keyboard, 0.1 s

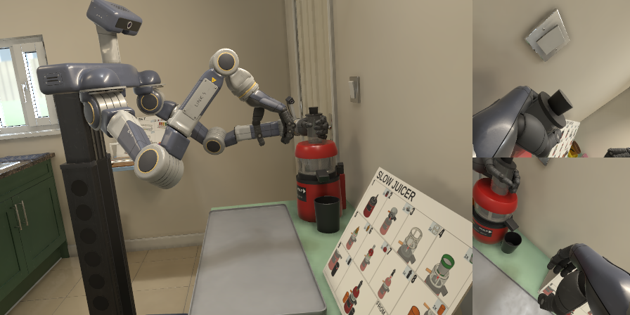R 82 164 992, 0 100 0, 99 0 14, 45, tips 15 17 124, 21 77 125, 4 77 125, -13 78 122, -28 79 109. L 246 167 1229, -20 -3 -98, -98 7 20, 5, tips 15 -29 122, 21 -52 124, 4 -45 121, -12 -50 122, -27 -54 107. Base. Camera 502, -2 20 98, 100 10 0

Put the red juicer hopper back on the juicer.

L> x5 thumb 0 9 3 index 1 -10 3 middle 0 -5 1 ring 0 -1 0
